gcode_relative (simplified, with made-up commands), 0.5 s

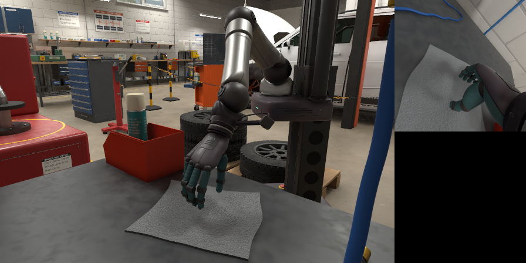R 387 611 44, 3 -4 -100, 61 79 -1, 68, tips 15 5 124, 21 89 126, 4 88 125, -12 89 122, -27 88 109. Camera 430 1182 346, -3 -97 -26, -100 3 0

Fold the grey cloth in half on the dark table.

G91 G1 X0.1 Y1.9 Z-9.6 A0.0 B-0.4 C14.3 S66.9
M100 (thumb) 0.1 0.4 0.0
M100 (index) -0.4 -2.9 0.0
M100 (middle) 0.0 -1.5 0.0
